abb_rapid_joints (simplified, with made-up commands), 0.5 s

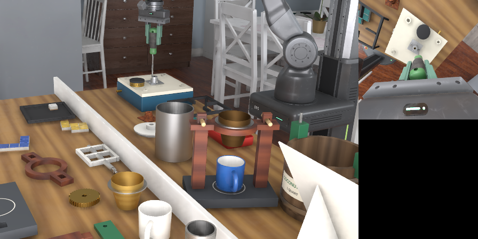R joints 39 37 72 0 70 105, 441 -396 1012, 0 -1 -100, 60 -80 0, 33. Torso joints 453. Base. Camera 1314 1323 1403, -47 -81 -34, -87 49 4
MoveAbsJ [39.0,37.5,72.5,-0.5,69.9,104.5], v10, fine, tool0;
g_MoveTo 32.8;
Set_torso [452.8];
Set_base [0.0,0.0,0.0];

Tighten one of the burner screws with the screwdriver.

MoveAbsJ [39.1,37.7,72.0,0.1,70.3,164.5], v10, fine, tool0;
g_MoveTo 0.4;
